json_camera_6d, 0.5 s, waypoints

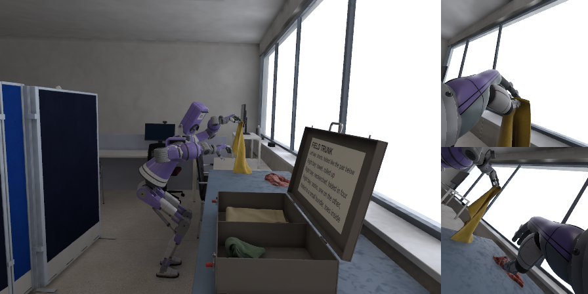R 41 59 2113, 52 65 55, 55 -75 37, 50, tips 15 14 124, 21 79 125, 4 79 125, -13 80 122. L 170 -214 2499, 89 45 -4, -40 72 -57, 0, tips 18 -46 122, 24 -58 126, 4 -54 124, -12 -51 122. Base. Camera 543, 3 -99 -12
{"right": {"position": [0.041, 0.059, 2.113], "rotation": [-0.656, -0.110, 0.746, 0.549, -0.748, 0.373], "gripper": 0.050, "thumb": [0.015, 0.014, 0.124], "index": [0.021, 0.079, 0.125], "middle": [0.004, 0.079, 0.125], "ring": [-0.013, 0.080, 0.122]}, "left": {"position": [0.170, -0.214, 2.499], "rotation": [0.228, -0.525, -0.820, -0.395, 0.720, -0.571], "gripper": 0.000, "thumb": [0.018, -0.046, 0.122], "index": [0.024, -0.058, 0.126], "middle": [0.004, -0.054, 0.124], "ring": [-0.012, -0.051, 0.122]}, "base": [0.000, 0.000, 0.000]}

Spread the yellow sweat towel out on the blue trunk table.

{"right": {"position": [0.040, 0.059, 2.113], "rotation": [-0.656, -0.110, 0.747, 0.549, -0.748, 0.373], "gripper": 0.050, "thumb": [0.015, 0.014, 0.124], "index": [0.021, 0.079, 0.125], "middle": [0.004, 0.079, 0.125], "ring": [-0.013, 0.080, 0.122]}, "left": {"position": [0.106, -0.173, 2.521], "rotation": [0.317, -0.488, -0.813, -0.402, 0.707, -0.581], "gripper": 0.000, "thumb": [0.021, -0.075, 0.105], "index": [0.020, -0.036, 0.116], "middle": [0.005, -0.046, 0.120], "ring": [-0.012, -0.051, 0.122]}, "base": [0.000, 0.000, 0.000]}
